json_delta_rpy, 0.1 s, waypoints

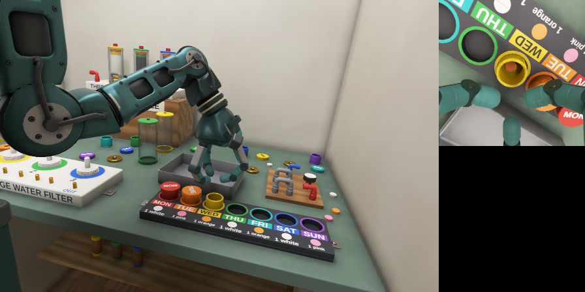R 302 -194 67, 0 0 -100, -6 100 0, 27, tips 0 -22 137, 19 11 137, -19 11 137. Base. Camera -199 -296 317, 93 18 -31, 22 -97 9

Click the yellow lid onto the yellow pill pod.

{"arm": {"position": {"x": 2.2, "y": 0.5, "z": -0.9}, "rotation": {"roll": -0.1, "pitch": 0.2, "yaw": 0.2}, "thumb": {"thumb_x": 0.0, "thumb_y": -0.2, "thumb_z": 0.0}, "index": {"index_x": 0.3, "index_y": -0.3, "index_z": 0.0}, "middle": {"middle_x": -0.3, "middle_y": -0.3, "middle_z": 0.0}}, "base": {"forward": 51.1, "left": 0.4, "turn_left": 0.4}}
